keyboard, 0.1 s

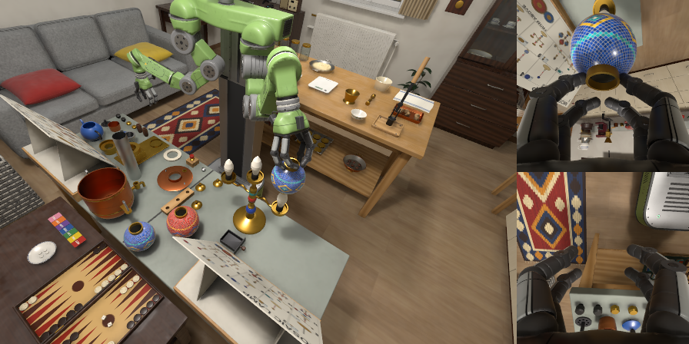R -591 823 1317, 0 100 0, 87 0 -50, 65, tips 18 -40 146, 18 40 146, -18 40 146, -18 -40 146. L 149 462 481, 25 87 -43, 86 0 51, 39, tips 19 27 147, 18 -28 147, -18 -10 142, -18 11 143. Base. Camera 883, 7 72 69, 100 -10 0

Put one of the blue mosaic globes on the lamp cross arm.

L> d1 f6 w1 x16
